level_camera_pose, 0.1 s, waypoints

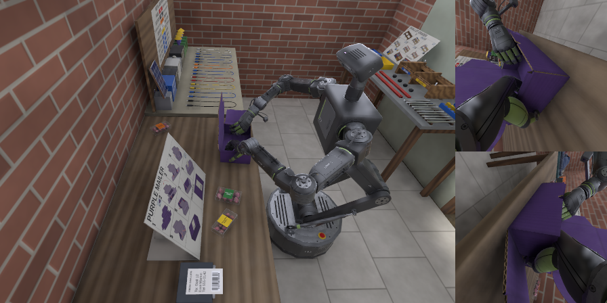R 72 883 1113, -74 66 8, -9 2 -100, 0, tips 18 40 124, 24 51 125, 5 52 124, -12 51 122, -28 51 109. L 54 875 894, -50 86 4, -12 -2 -99, 26, tips 15 -27 124, 21 -70 125, 4 -68 125, -13 -65 122, -27 -67 109. Base. Camera 905, 3 68 73, 100 -4 0
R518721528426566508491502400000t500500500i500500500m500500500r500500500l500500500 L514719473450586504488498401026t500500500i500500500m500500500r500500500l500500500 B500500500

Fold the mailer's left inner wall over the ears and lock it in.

R518723529425565508491502400000t502533482i495484492m500494496r501495497l501498499 L513720473448585504489498401025t501500500i500503500r500502500l500502500
